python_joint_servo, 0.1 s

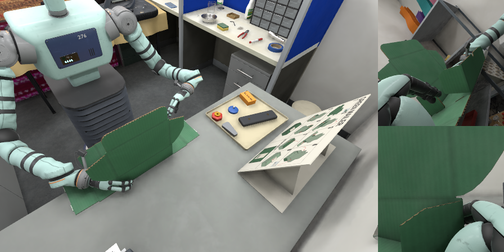R joints 34 34 -27 83 98 -27 8, 598 -102 837, 14 84 -52, 95 4 32, 54, tips 18 5 101, 18 72 105, 3 72 105. L joints 13 27 11 103 120 -89 -31, 449 218 849, 17 -59 -79, -40 69 -61, 81, tips 13 11 103, 18 -88 105, 3 -89 105. Torso joints 212. Base. Camera 969 -150 1484, -49 44 -75, 65 76 3
right.servo_j([0.600, 0.589, -0.463, 1.443, 1.718, -0.469, 0.146])
right.gripper.move(0.054)
right.move_thumb(0.018, 0.005, 0.101)
right.move_index(0.018, 0.072, 0.105)
right.move_middle(0.003, 0.072, 0.105)
left.servo_j([0.221, 0.464, 0.200, 1.797, 2.102, -1.560, -0.545])
left.gripper.move(0.081)
left.move_thumb(0.013, 0.011, 0.103)
left.move_index(0.018, -0.088, 0.105)
left.move_middle(0.003, -0.089, 0.105)
torso.move(0.212)
base.move(0.000, 0.000, 0.000)

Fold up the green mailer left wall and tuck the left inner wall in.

right.servo_j([0.592, 0.571, -0.452, 1.425, 1.734, -0.475, 0.083])
right.gripper.move(0.060)
right.move_thumb(-0.008, -0.001, 0.097)
left.servo_j([0.113, 0.321, 0.288, 1.760, 2.148, -1.582, -0.841])
left.move_index(0.018, -0.089, 0.104)
